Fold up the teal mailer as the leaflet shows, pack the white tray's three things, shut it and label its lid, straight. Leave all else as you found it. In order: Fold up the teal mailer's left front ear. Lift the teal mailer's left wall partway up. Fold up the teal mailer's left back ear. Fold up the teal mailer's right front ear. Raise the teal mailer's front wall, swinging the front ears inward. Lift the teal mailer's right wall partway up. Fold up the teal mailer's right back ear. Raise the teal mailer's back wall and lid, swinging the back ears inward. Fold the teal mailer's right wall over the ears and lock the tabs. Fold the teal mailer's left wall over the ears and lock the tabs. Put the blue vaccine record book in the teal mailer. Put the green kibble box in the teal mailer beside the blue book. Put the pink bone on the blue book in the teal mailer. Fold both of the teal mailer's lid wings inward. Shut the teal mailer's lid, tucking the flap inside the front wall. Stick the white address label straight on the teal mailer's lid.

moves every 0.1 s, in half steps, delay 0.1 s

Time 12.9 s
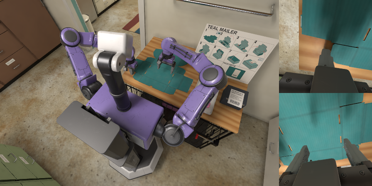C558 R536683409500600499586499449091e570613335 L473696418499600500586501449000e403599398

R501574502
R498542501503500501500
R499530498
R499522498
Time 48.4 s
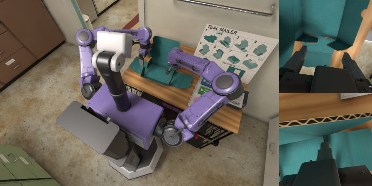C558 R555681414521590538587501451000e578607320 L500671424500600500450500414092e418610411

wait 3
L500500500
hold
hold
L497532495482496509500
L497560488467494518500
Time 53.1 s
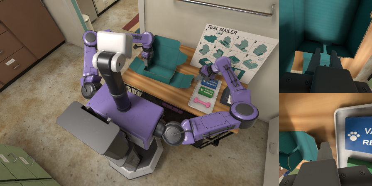C558 R590693395460589522579546459000e598633301 L503684430499600497453497412027e423615415

R485512510498500501500
R470516517
R459496522500500504500
R458462524503500507500
R455440526506500513500
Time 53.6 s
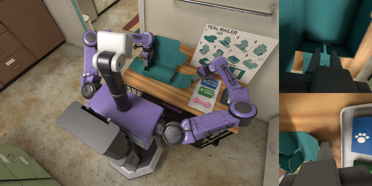C558 R586694397459589521579546458000e598633303 L503684430499600497453497412027e423615415

R450438526510500517526
R456452523512500525500
R463468520515500531540e509526491
R465488519517500536532e512538492
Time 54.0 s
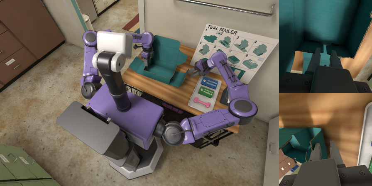C558 R578684401451583526574555461026e597631304 L503684430499600497453497412027e423615415

R460504524521500539513
R453514527522504536500
R448518530520506528500
R450514526513508514500
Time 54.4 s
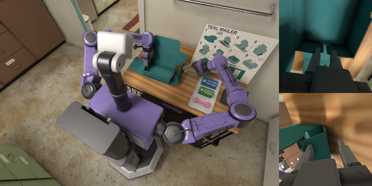C558 R571683405434567536559575469065e599637303 L503684430499600497453497412027e423615415

R458506523506508499491
R462492518502510486500
R463482516500512478486
R460478515499514470500
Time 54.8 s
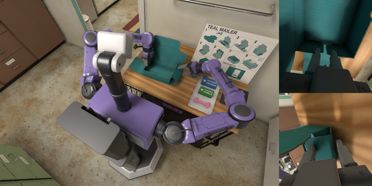C558 R563684409434562543555578471056e599638303 L503684430499600497453497412027e423615415

R456482515498514463500e481438511
R452492516494512456500e471428527
R455502517493512457500
R468506513494508469500
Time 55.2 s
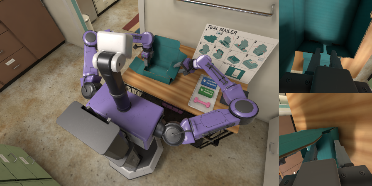C558 R555680412452574547567565465046e596628304 L503684430499600497453497412027e423615415

R486506507497504484500
hold
hold
hold
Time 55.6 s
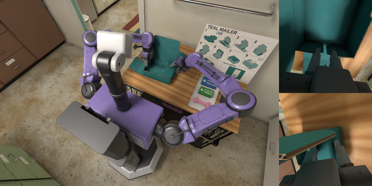C558 R551680413465581547574555461046e592621308 L503684430499600497453497412027e423615415

R499512503491500486500
R498522501484500472497
R498528501480500459500
R502528499480502454496
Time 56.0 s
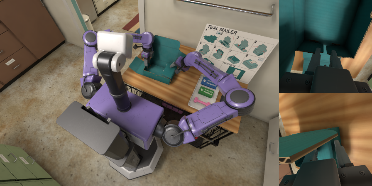C558 R551682413470585543577548459044e590618311 L503684430498600497453497412027e423615415

R508526498486502451500e439448545
R510524497490504452496e438450537
R508526498503504452500e435448527
R504530498514504451497e425442525
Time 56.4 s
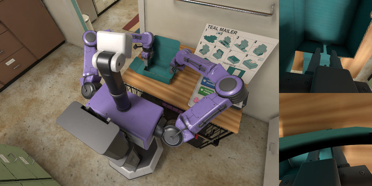C558 R552686413496594535587521454036e580608319 L503684430499600497453497412027e423615415

R500532500522502454500e420444523
R500530500524502457500e415452526
R506526499519500462500
R510520497516498468467
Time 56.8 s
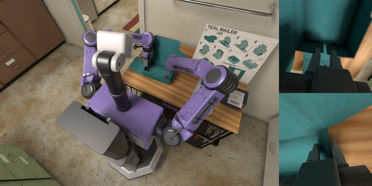C558 R552691413523586544588500453033e566598323 L503684430499600497453497412027e423615415

R512512497509498478500
R509512496
hold
R504512498498502496500
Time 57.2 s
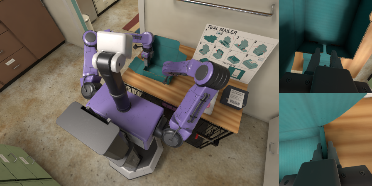C558 R554692412534579552588492454015e559595325 L503684429499600497453497412028e423615415

R502512499503502507500
R502510499508502516500
R502510499508500516500
hold
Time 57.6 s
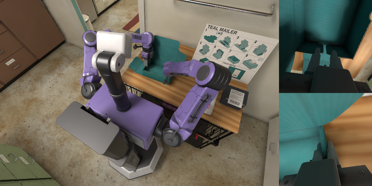C558 R553692412530579554588498453013e561595323 L503684429499600497453497412027e423615415

hold
hold
R504516500499500498508 L502514499
R503524501497500495500
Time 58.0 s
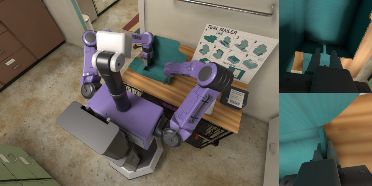C558 R553692412529579555588501453013e561595322 L503684430499600497453497412027e423615415

R501528502496500495508
R500532500
R501530502 L501514502
R501534502
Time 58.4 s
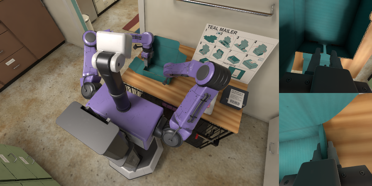C558 R553694412530579554588498453014e560595324 L503684429499600497453497412027e423615415

R502532504
R502534504
hold
R503530505505500496510
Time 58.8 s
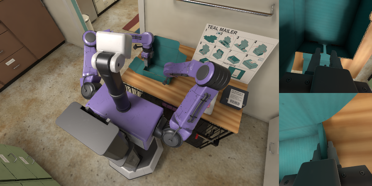C558 R553695412529580552588499453014e560596325 L503684429499600498453497412027e423615415

R503530505505500496506
hold
hold
R505528506507500492500
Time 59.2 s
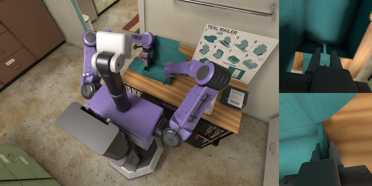C558 R553695411528581551588499453020e561596325 L503684429499600498453497412027e423615415

hold
hold
hold
R505510506505500491503
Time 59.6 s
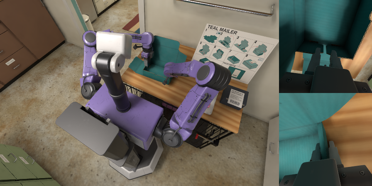C558 R553695412528581552588500453020e561596325 L503684429499600498453497412027e423615415

R505488506 L499510503
R505454506e495484476 L499486503
R503418507506502495500e504476458 L493458503498496501500
R497398504494502505500e522482449 L462438518495478498500
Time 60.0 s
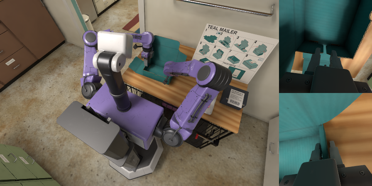C558 R553691412530580552588498453023e560595323 L503683430498600497453496412028e423615414

R484400499479502517505e533498467 L426436536488454494489
R451432504458502527500e524520513 L401460561477422493500
R418470510440500533506e502538564 L396482579469396491482
R413528509430498538500e489562603 L402502592463380489500
